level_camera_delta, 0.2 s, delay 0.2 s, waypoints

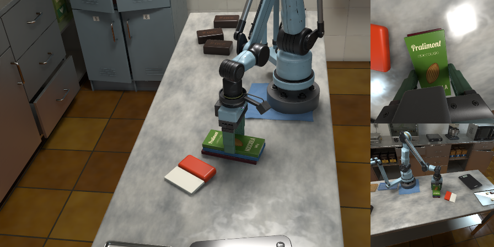R 56 816 1053, -1 100 0, 39 0 92, 69. Camera 1757, -5 58 81, 100 9 0

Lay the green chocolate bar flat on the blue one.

R500501500500500500512
